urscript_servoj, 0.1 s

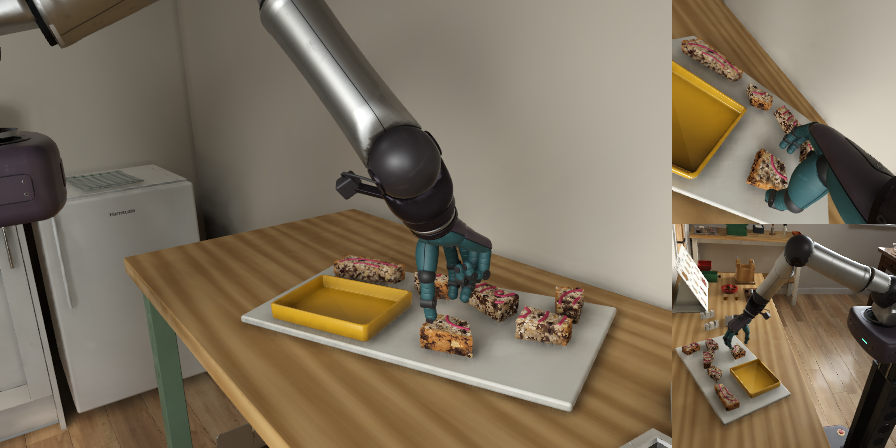R joints 11 71 -35 87 -75 -53 55, 560 -237 75, 0 0 -100, 95 31 0, 62, tips 15 9 124, 24 85 125, 6 85 125, -10 40 66, -22 39 60. Torso joints 876. Camera 72 -752 386, 51 82 -27, 84 -55 -6
servoj([0.1992, 1.2370, -0.6167, 1.5140, -1.3117, -0.9311, 0.9582])
rq_move(91)
set_thumb([0.015, 0.009, 0.124])
set_index([0.024, 0.085, 0.125])
set_middle([0.006, 0.085, 0.125])
set_ring([-0.010, 0.040, 0.066])
set_little([-0.022, 0.039, 0.060])
set_torso([0.876])

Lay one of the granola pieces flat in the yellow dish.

servoj([0.2083, 1.2660, -0.6054, 1.4958, -1.2938, -0.9252, 0.9430])
rq_move(90)
set_thumb([0.015, 0.008, 0.124])
set_index([0.023, 0.085, 0.125])
set_little([-0.021, 0.039, 0.060])
